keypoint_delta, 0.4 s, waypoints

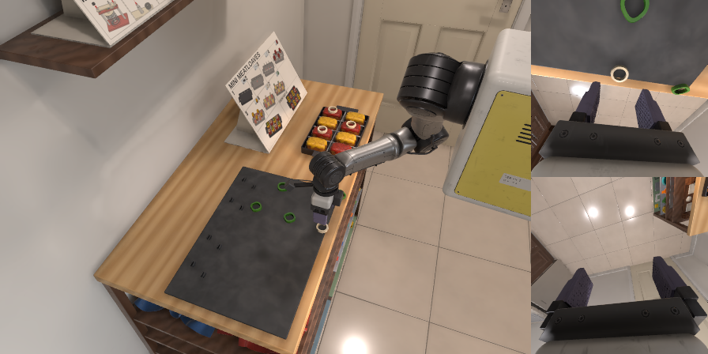R 766 473 1053, 0 100 0, -88 0 47, 94. L 126 901 731, 0 100 0, 39 0 92, 56. Base. Camera 992, -3 72 70, 100 5 0

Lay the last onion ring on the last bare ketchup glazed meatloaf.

L502549501498500500498499500 B500500500
